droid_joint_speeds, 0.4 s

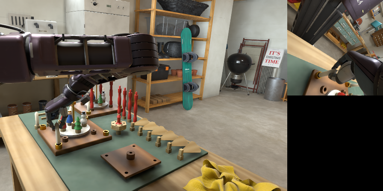R joints 97 54 -117 125 118 -47 -81, 330 -88 112, 13 11 -99, -63 77 1, 3, tips 13 27 104, 14 49 106, 6 37 54, -8 36 48, -18 34 44. Torso joints 618. Base. Camera -209 -584 422, 91 32 -26, 34 -94 6

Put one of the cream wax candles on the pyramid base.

[-0.06, 0.01, 0.00, -0.03, 0.00, 0.02, -0.06, 1.00, 0.000, 0.000, 0.000, 0.000, 0.000, 0.000, 0.000, 0.000, 0.000, 0.000, 0.000, 0.000, 0.000, 0.000, 0.000, 0.000, 0.000, 0.000, 0.000]
